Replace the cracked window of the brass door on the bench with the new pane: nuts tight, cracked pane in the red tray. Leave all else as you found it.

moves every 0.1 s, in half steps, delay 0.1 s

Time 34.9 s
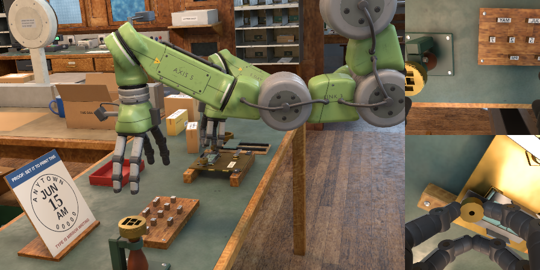C518 R498618592479598493533500405017t519483646i518517646m482505642r482493642e576582562 L463589471500600500534500594126t518574647i518426647m482426647r482574647e535554461

R511498487498384499500t500513495i500482493m500494497r500507498
R512498490500384500500t499512495i500484494m500495498r500505498
R513498491500384500500t499511496i500485495m500496499r500504499
R516498495500384500500i500486495m500497499r500503499
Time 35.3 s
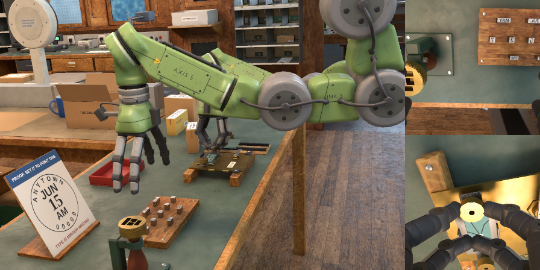C518 R500618590493598479596500471018t519483646i518517646m482506643r482493643e570573566 L463589471500600500534500594126t518574647i518426647m482426647r482574647e535554461

R515498496500384500500t500510497i500487495m500498499r500502499
R516498499500384500500t500509497i500488496m500499499r500501499
R517498502500382500500t500508497i500489496m500501500r500499500
R515498505500382500500t500507498i500490497
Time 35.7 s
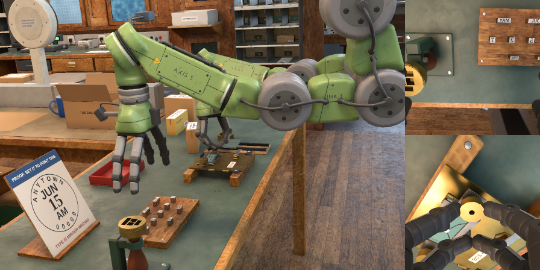C518 R503618590511597481585500552018t519483647i518517646m482506643r482492643e565563567 L463589471500600500534500594126t518574647i518426647m482426647r482574647e535554461

R513496506502384501500i500491497m500501501r500498501
R512494508502384501500r500499500
R509494509503392499500
R505496507501430498500t499506498i501491497m500501500r500499501
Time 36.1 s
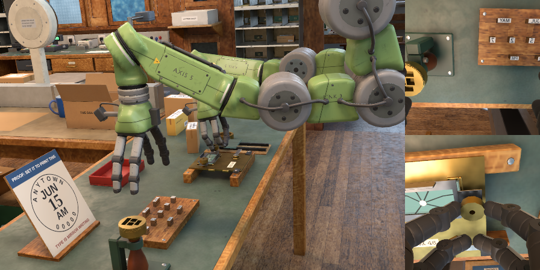C518 R505617592521598496520500598019t519483647i518518647m482508644r482491643e564556565 L463589471500600500534500594126t518574647i518426647m482426647r482574647e535554461

Rt499505498i501492497m500502500r500498501
Rt499504499i501493498m500503501r500497502
Rt500503499i501494498m500503501r500497501
R503498499i501493498
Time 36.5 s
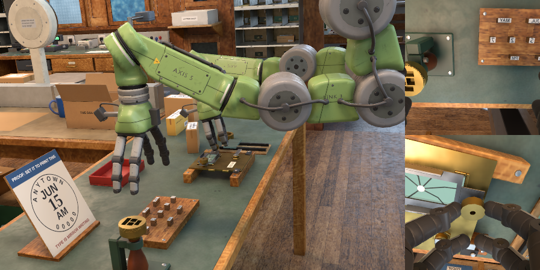C518 R505617593523597498508500600019t518483647i518518647m482510644r482489645e563555565 L463589471500600500534500594126t518574647i518426647m482426647r482574647e535554461

R504494497500516500500t500504498i501494498
R502488496500534500500i501493498
R501480494502554501500t500505498i501492498m500499500r500501500
R501474489502570501500t500508497i501488496m500495498r500505498
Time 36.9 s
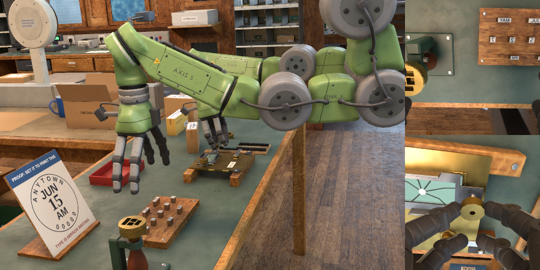C518 R505616592522597495524500597019t518483647i518518647m482511645r482487645e563555565 L463589471500600500534500594126t518574647i518426647m482426647r482574647e535554461

R507470477499586502500t500510497i501485495m500493497r500508497
R515466461499598502500i501486495
R529474441500602500500t500509497i501487495m500498499r500503499e552522477
R537486425500604500500t500507497i501489496m500501500r500499500e566534466
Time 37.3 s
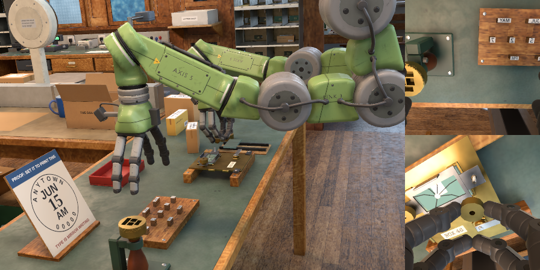C518 R508609584512598482583500555018t518483647i518517647m482506643r482493643e570558563 L463589471500600500534500594126t518574647i518426647m482426647r482574647e535554461

R540502419498604499500t500505498i501492497m500503501r500497501
R538514423498602499500i501493498m500504502r500496502
R529526441498592499500t500505498i501493498r500497501
R520538461498574499500t500506498i501491497m500499500r500500499
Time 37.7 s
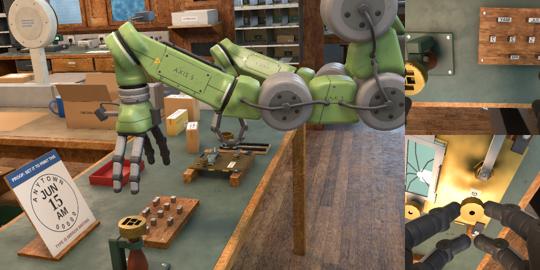C518 R514611570498598479600501493019t518483647i518518647m482509644r482490645e583568557 L463589471500600500534500594126t518574647i518426647m482426647r482574647e535554461

R509542482498544499500i501491497r500501499e530534488
R504538496t500507498i501490497
R503528499t500507497i501489496m500498499r500502500
R503520499i501489496
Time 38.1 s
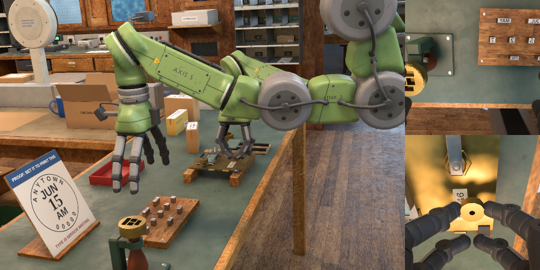C518 R515620566493598479594500467019t518483647i518518647m482508644r482490644e590578553 L463589471500600500534500594126t518574647i518426647m482426647r482574647e534554461

Ri501490497r500501500
R503502499t500507498i501490497
R502500501t500508498i501489496m500499500r500501500
Rt500508497i501488495m500498499r500502499
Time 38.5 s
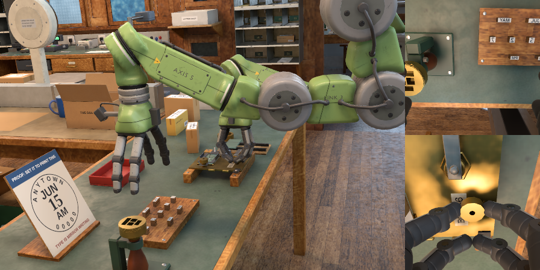C518 R515621566493598479594500467019t518483647i518518647m482507643r482491644e591578553 L463589471500600500534500594126t518574647i518426647m482426647r482574647e535554461

Ri501489496m500499500r500501500
Rt500506498i501491497m500501500r500499500
Rt500503499i500495499r500499500
R503496499t500500501i500499500m500499500r500501500
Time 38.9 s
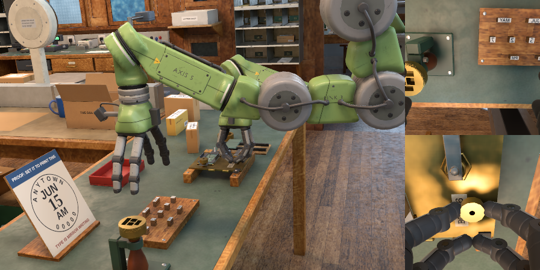C518 R515621566493598479594500467019t518483647i518518647m482507643r482491644e590578553 L463589471500600500534500594126t518574647i518426647m482426647r482574647e534554461

Rt500499500i500501500m500501500r500499500
Rt500499500i500502500m500502500r500498500
R502494501t500498499m500503500r500497500
R502488501t500497499i500503499m500503500r500497500
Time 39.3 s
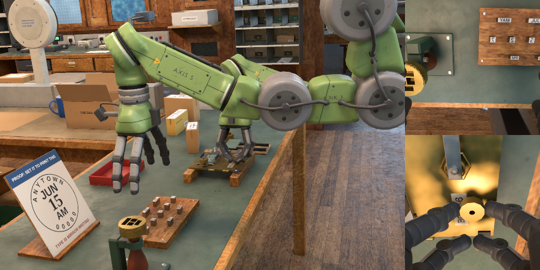C518 R515621566493598479594500467023t518481647i518520647m482508643r482490644e591578553 L463589471500600500534500594126t518574647i518426647m482426647r482574647e534554461

R503480499t500495500i500506500m500511502r500490502
R501472498i500505500m500512502r500489502
R497468501500518500500t500498500i500502500m500511502r500490502
R490472502500548500500m500507502
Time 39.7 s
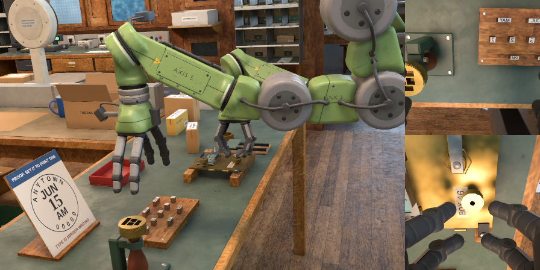C518 R515616566492598479594500466032t518476647i518524647m482518645r482481645e590576553 L463589471500600500534500594126t518574647i518426647m482426647r482574647e534554461

R483476503500576500500r500497501
R471478504500596500500r500498501
R465482507500608500500m500501500
R462484510500612500500
